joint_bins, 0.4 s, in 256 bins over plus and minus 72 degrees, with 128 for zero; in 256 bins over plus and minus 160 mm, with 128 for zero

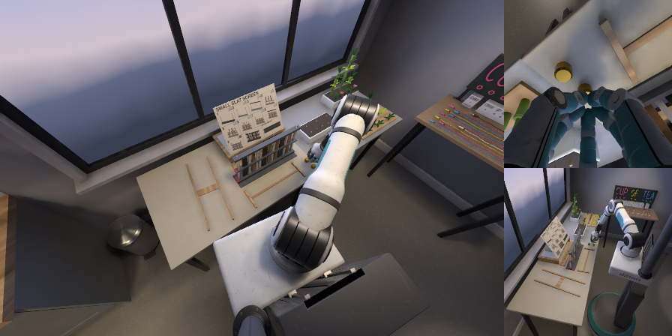R joints 53 65 82 27 29 -87, 477 -456 94, 24 5 -97, 95 17 24, 9, tips 0 -13 147, 11 -4 146, 7 10 147, -7 10 147, -11 -4 147. Torso joints 861. Base. Camera 7 155 1015, 50 -22 -83, -41 -91 0

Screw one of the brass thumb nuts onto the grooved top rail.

130 136 118 130 131 124 10 128 128 128 128 128 128 128 128 128 128 128 128 128 128 128 128 128 128 128
